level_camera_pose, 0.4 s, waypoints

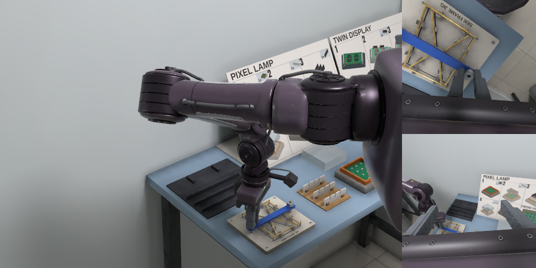R 427 528 1250, -81 37 46, 50 2 87, 110. L 122 946 1163, 0 100 0, -42 0 -91, 16. Base. Camera 991, 0 51 86, 100 0 0
R607632563419537546550502587110 L531737541500600500458500409016 B500500500

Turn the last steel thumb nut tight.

R607632562 L531736541500600500458500409026
